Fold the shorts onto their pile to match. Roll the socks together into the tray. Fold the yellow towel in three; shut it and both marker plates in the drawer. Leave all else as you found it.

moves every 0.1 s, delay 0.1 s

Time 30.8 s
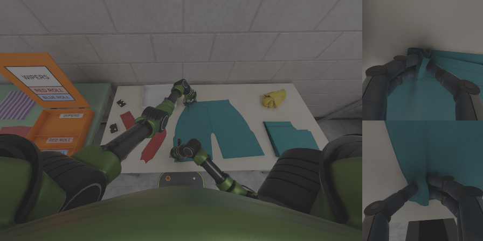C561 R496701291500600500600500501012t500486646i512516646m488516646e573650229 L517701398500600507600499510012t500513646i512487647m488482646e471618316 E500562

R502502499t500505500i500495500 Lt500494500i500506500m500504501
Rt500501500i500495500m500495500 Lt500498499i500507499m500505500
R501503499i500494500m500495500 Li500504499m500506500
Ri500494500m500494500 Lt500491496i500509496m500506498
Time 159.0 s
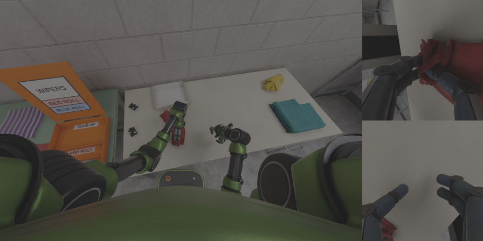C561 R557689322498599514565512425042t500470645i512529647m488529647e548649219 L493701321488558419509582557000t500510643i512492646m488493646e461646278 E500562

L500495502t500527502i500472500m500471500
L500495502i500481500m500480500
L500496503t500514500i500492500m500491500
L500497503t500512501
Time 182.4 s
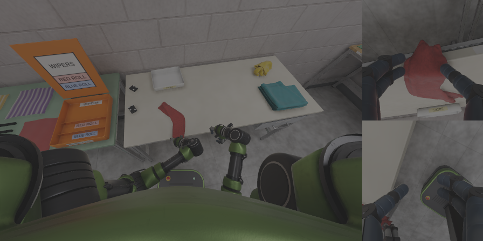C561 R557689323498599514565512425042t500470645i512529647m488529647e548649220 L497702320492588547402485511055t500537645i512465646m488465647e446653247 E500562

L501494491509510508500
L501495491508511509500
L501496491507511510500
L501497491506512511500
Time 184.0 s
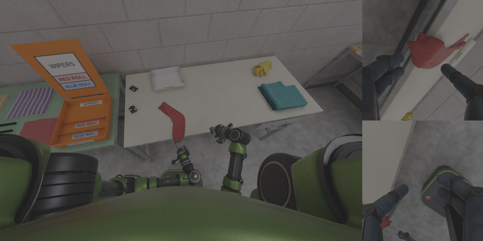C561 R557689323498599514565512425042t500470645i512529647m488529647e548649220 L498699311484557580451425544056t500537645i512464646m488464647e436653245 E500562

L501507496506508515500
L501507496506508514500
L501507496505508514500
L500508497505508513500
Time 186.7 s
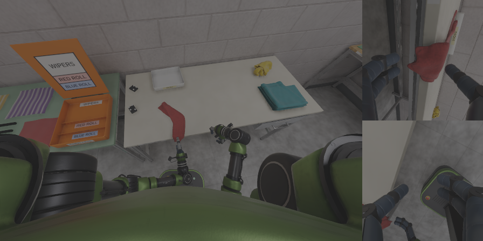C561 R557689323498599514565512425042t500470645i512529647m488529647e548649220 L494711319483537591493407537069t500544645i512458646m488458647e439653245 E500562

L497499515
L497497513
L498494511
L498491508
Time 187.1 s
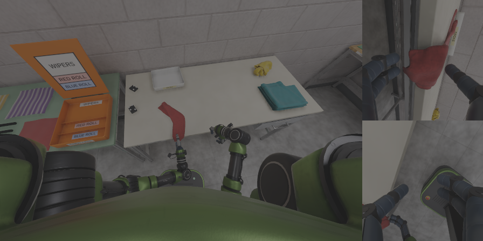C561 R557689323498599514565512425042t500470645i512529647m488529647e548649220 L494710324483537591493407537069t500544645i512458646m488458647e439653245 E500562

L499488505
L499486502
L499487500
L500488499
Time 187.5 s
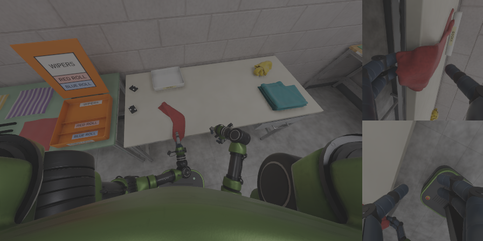C561 R557689323498599514565512425042t500470645i512529647m488529647e548649220 L493706326483538591493407537069t500544645i512458646m488458647e437653243 E500562

L500488499
L500488499
L500489498
L500493498
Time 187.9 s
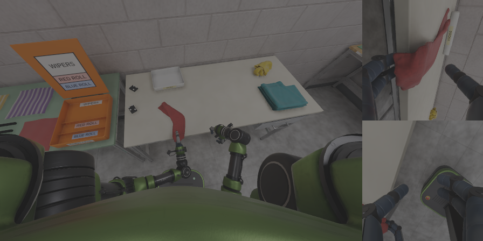C561 R557689323498599514565512425042t500470645i512529647m488529647e548649220 L493702326483538591493407537069t500544645i512458646m488458647e434653243 E500562

L500496499
hold
hold
hold
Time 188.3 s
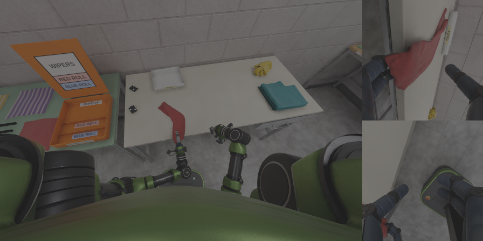C561 R557689323498599514565512425042t500470645i512529647m488529647e548649220 L493701326483537591493407537069t500544645i512458646m488458647e434653242 E500562

hold
L500501499t500496500i500504500m500504500
L500502498t500495500i500505500m500505500
L500503498t500495500i500505500m500505500
L500503498t500495500i500505500m500505500
L500503498t500495500i500505500m500505500
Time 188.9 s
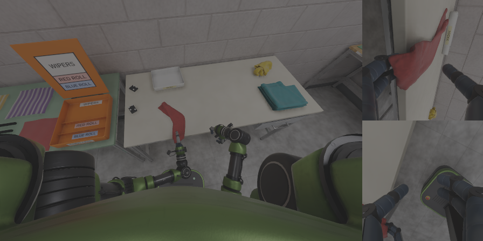C561 R557689323498599514565512425042t500470645i512529647m488529647e548649220 L493702325483537591493407537059t500538645i512463646m488463647e434653243 E500562

L500502498t500495500i500505500m500505500
L500503498t500495500i500505500m500505500
L500503498t500495500i500505500m500505500
L500503498t500495500i500505500m500505500
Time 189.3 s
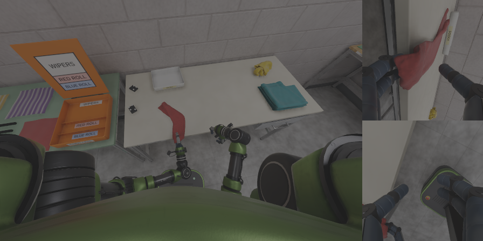C561 R557689323498599514565512425042t500470645i512529647m488529647e548649220 L493703325483537591493407537047t500532645i512468646m488468647e435653243 E500562

L500503498t500495500i500505500m500505500
L500503498t500495500i500505500m500505500
L500503498t500495500i500505500m500505500
L500503497t500495500i500505500m500505500
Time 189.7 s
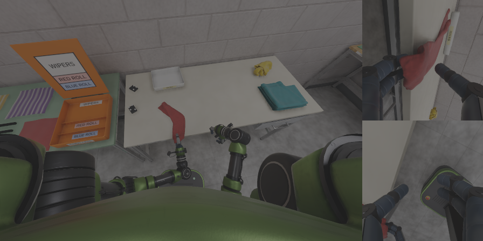C561 R557689323498599514565512425042t500470645i512529647m488529647e548649220 L493704324483537591493407537035t500526645i512474646m488474647e436653243 E500562

Lt500495500i500505500m500505500
L500503498t500495500i500505500m500505500
L500503498t500495500i500505500m500505500
L501503498t500495500i500505500m500505500
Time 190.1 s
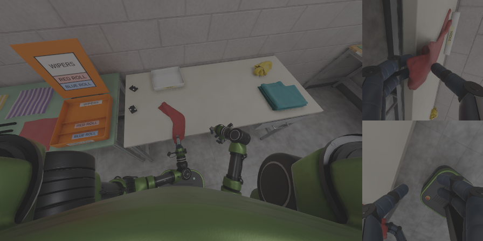C561 R557689323498599514565512425042t500470645i512529647m488529647e548649220 L493705324483537591493407537023t500520645i512480647m488480647e436653244 E500562

L501502498t500495500i500505500m500505500
L500503498t500495500i500505500m500505500
L500503498t500495500i500505500m500505500
L500503498t500495500i500505500m500505500
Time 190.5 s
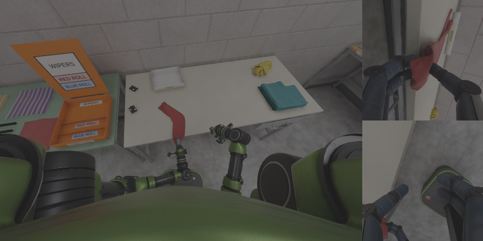C561 R557689323498599514565512425042t500470645i512529647m488529647e548649220 L494706323483537591493407537010t500513646i512486647m488486647e437653244 E500562

L500503498t500495500i500505500m500505500
L500503498t500495500i500505500m500506500
L500503498t500495500i500505500m500506500
Lt500494500i500506500m500506500
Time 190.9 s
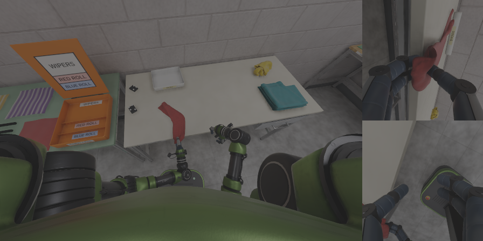C561 R557689323498599514565512425042t500470645i512529647m488529647e548649220 L494708323483537591493407537003t500510646i512490647m488490648e437653244 E500562

Lt500493499i500506499m500507499
Lt500498499i500508499m500509499
Li500509498m500509498
Lt500490496i500508497m500509496
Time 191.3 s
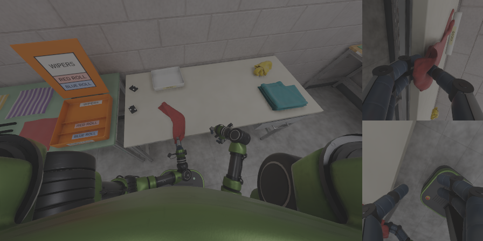C561 R557689323498599514565512425042t500470645i512529647m488529647e548649220 L494708323483537591493407537002t500512648i512493648m488493649e438653244 E500562

Lt500476488i500516492m500517491
Lt500465479i500524486m500525485
Lt500463475i500527483m500529482
Lt500464476
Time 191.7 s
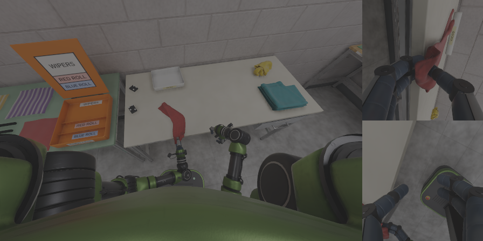C561 R557689323498599514565512425042t500470645i512529647m488529647e548649220 L494708323483537591493407537000t500509646i512494647m488494648e438653244 E500562

Li500526484m500528483
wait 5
L501499493
L503497486500501500500
L504496482
L504495482499500500500
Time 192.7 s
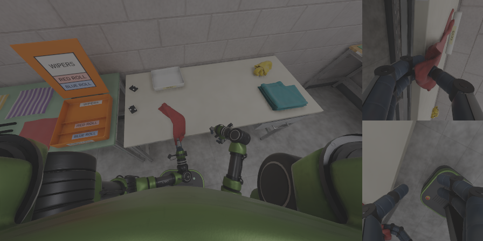C561 R557689323498599514565512425042t500470645i512529647m488529647e548649220 L495707319484537591494407537000t500509646i512494647m488494648e436653244 E500562

L505494481497500500500
L505493480496500500500
L505492482494500499500
L503492486493500499500
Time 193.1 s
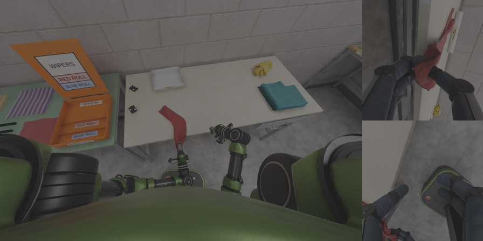C561 R557689323498599514565512425042t500470645i512529647m488529647e548649220 L497705312484541590493409541000t500509646i512494647m488494648e434653245 E500562

L502490493488500498500
L501489498484500497500
L500488501481500496500
L499488502480500496500
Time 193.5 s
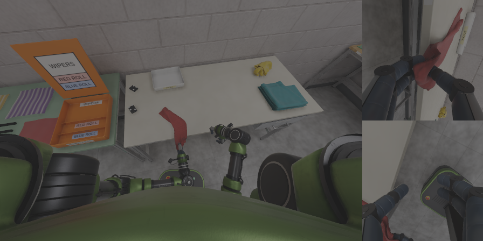C561 R557689323498599514565512425042t500470645i512529647m488529647e548649220 L497702311486557581490418556000t500508646i512494647m488494648e428652244 E500562

L499488503479500497500
L500488504479500497500
L500489504480500496500
L500490504480500496500
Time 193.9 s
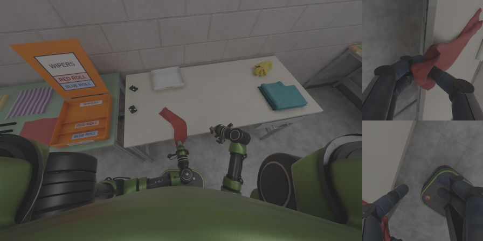C561 R557689323498599514565512425042t500470645i512529647m488529647e548649220 L497698312488577563487436576000t500508646i512494647m488494648e424651241 E500562

L499491505480500496500
L499492507479500497500
L499492508479500496500
L499492509479500496500
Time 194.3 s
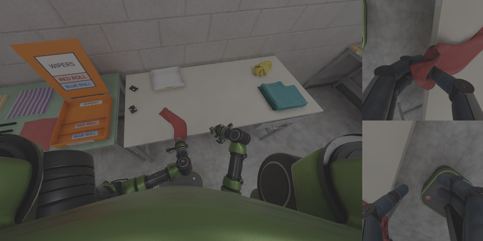C561 R557689323498599514565512425042t500470645i512529647m488529647e548649220 L497696313492591541484459590000t500508646i512494647m488494648e426651238 E500562

L499493510480500496500
L499494511480500497500
L499495512480500497500
L498495512479500496500
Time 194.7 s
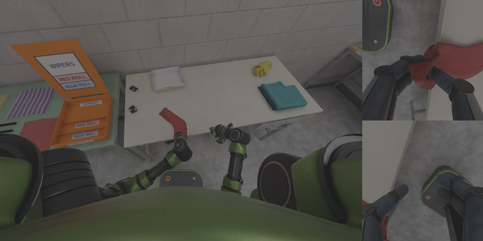C561 R557689323498599514565512425042t500470645i512529647m488529647e548649220 L497694317497599516483483597000t500508646i512494647m488493648e434652238 E500562

L498496512479500496500
L498497512479500496500
L499499512480501497500
L499500512480502497500
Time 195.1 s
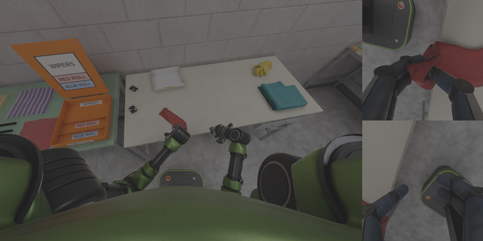C561 R557689323498599514565512425042t500470645i512529647m488529647e548649220 L496693321502599490483510598000t500507646i512494647m488493648e443653245 E500562

L498501513479502497500
L498502513479502497500
L498503513479502497500
L498504513480502497500
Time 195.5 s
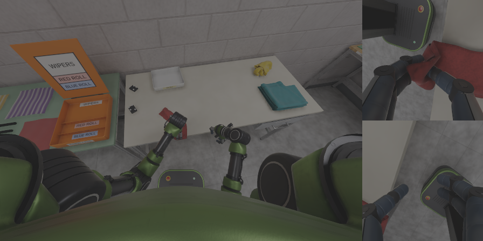C561 R557689323498599514565512425042t500470645i512529647m488529647e548649219 L496694325505593465486536592000t500507645i512494647m488493648e451653256 E500562

L498505513480502497500t500467478
L498505512479501497500
L498506512479502497500
L499507511479502498500
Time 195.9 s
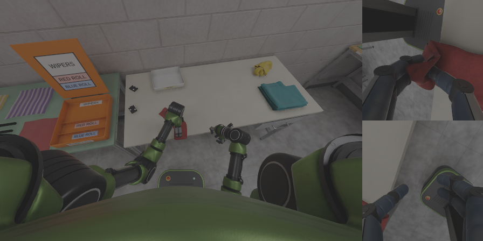C561 R557689323498599514565512425042t500470645i512529647m488529647e548649219 L495696329507581441490559580000t500507645i512494647m488493648e456650270 E500562

L499509511480502498500
L499510510480502498500
L499511510480502498500
L499511508481502498500
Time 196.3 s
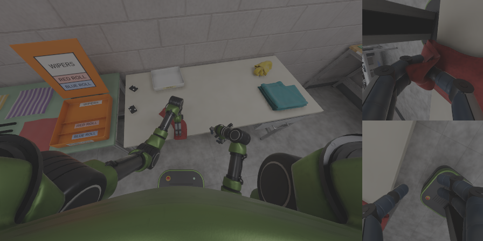C561 R557689322498599514565512425042t500470645i512529647m488529647e548649219 L495700333507560420494580560000t500507645i512494647m488493648e460644284 E500562

L499508505487501499500
L499504502494500499500
hold
hold
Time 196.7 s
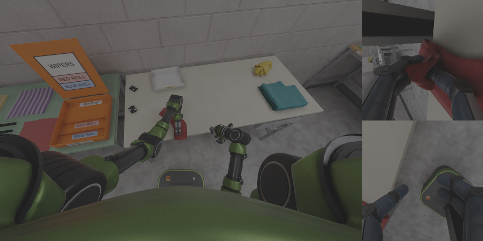C561 R557689322498599514565512425042t500470645i512529647m488529647e548649219 L495701334507553415496585553000t500507645i512494647m488493648e462640292 E500562

hold
L500498499
L500497499t500478487i500517490m500519489
L500496498t500498497i500500497m500501496
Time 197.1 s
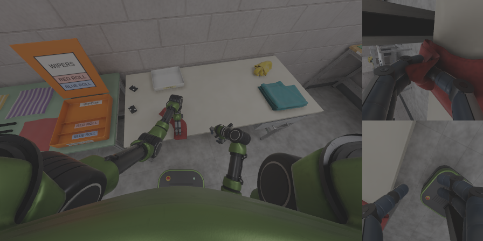C561 R557689322498599514565512425042t500470645i512529647m488529647e548649219 L495701334507553416495585553000t500507645i512493647m488493648e462640292 E500562

L500496498t500513500i500487499m500488498
L499496498t500517501i500486500m500487499
L499496498t500517501i500486500m500486500
L500496498t500507500i500494500m500494500
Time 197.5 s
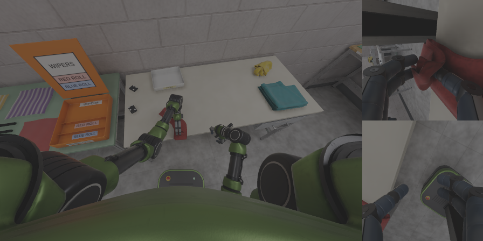C561 R557689322498599514565512425042t500470645i512529647m488529647e548649219 L495700333507553416495585553025t500522645i512480647m488480646e462640291 E500562

L500496499t500501500i500499500m500499500
L500497499t500498500
hold
hold
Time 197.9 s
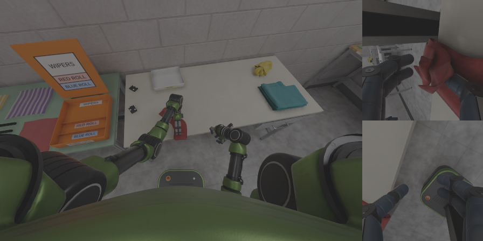C561 R557689322498599514565512425042t500470645i512529647m488529647e548649219 L495699333507553416495585553026t500522645i512479646m488479646e462641291 E500562

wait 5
L499499507
L498498514
L498494518504499501500
L498490516510499501500
